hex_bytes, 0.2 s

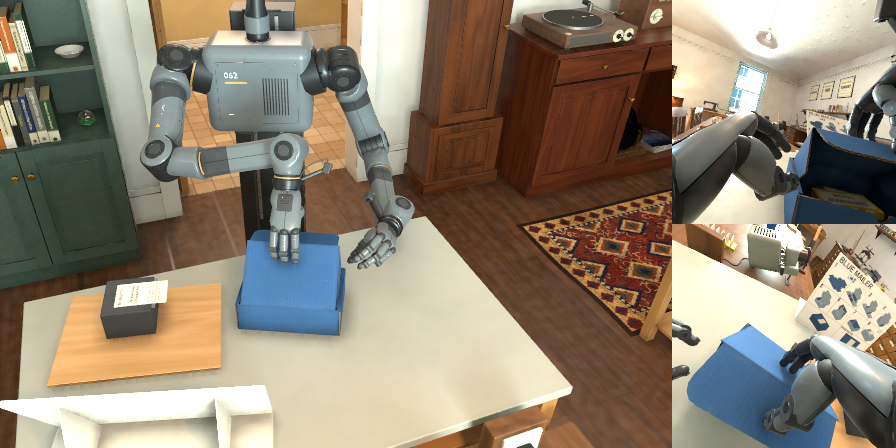R -90 863 1131, 2 98 18, -11 18 -98, 69, tips 17 4 123, 27 89 125, 6 90 125, -16 90 121. L 58 918 1145, -73 38 -57, -35 51 79, 31, tips 17 -23 123, 26 -70 125, 6 -70 125, -13 -40 66. Base. Camera 1829, 1 58 81, 100 -1 0

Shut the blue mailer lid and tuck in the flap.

80080080080080080047F7FE80380C8008008008008008008008008007EA7D181B72F85797CAEB800800800800800800800800800800800800800800800
